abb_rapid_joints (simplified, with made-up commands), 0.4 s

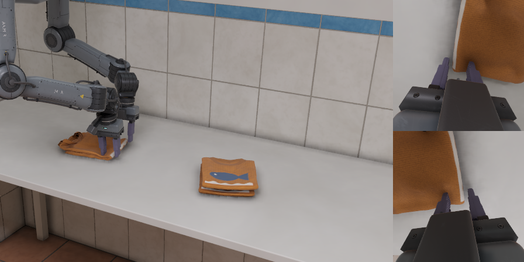R joints -2 15 -44 89 -34 -66 -2, 269 -29 828, 3 14 -99, 98 -18 0, 40. L joints -11 9 -20 90 -38 -71 -42, 289 101 829, -2 -13 -99, -98 17 0, 40. Torso joints 643. Base. Camera 652 -1584 1552, -5 93 -37, 100 7 4
T_ROB_R: MoveAbsJ [-2.3,14.8,-44.2,88.5,-33.8,-65.7,-1.7], v10, fine, tool0;
T_ROB_R: g_MoveTo 39.8;
T_ROB_L: MoveAbsJ [-11.0,8.6,-20.2,89.7,-38.4,-70.9,-41.5], v10, fine, tool0;
T_ROB_L: g_MoveTo 39.6;
Set_torso [643.4];
Set_base [0.0,0.0,0.0];

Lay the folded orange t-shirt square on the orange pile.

T_ROB_R: MoveAbsJ [-2.1,14.8,-44.6,88.0,-33.2,-65.2,-1.9], v10, fine, tool0;
T_ROB_L: MoveAbsJ [-10.8,8.8,-20.5,89.3,-38.0,-70.4,-41.6], v10, fine, tool0;
Set_base [0.0,-0.1,0.0];
